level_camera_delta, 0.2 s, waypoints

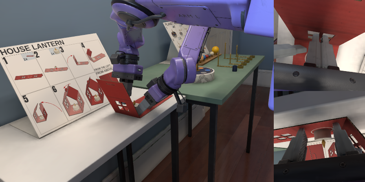R 3 317 742, -57 70 43, -60 0 -80, 50. L -63 278 719, -18 95 -25, -80 0 59, 4. Base. Camera 337, -2 32 95, 100 7 0

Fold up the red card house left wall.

R500505501499500499501 L500501501501500500496 B500500500
